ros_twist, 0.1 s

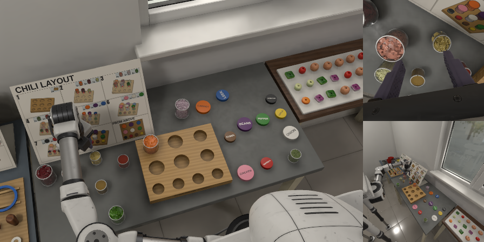R 722 341 114, 0 -1 -100, 63 -77 0, 62. Base. Camera 109 241 1165, 50 -20 -84, -33 -94 3

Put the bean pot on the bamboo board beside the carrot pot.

twist: {linear: {x: 0.008, y: 0.224, z: -0.034}, angular: {x: -0.07, y: 0.01, z: 0.08}}
gripper: {position: 0.062}
cmd_vel: {linear: {x: 0.000, y: 0.000}, angular: {z: 0.00}}
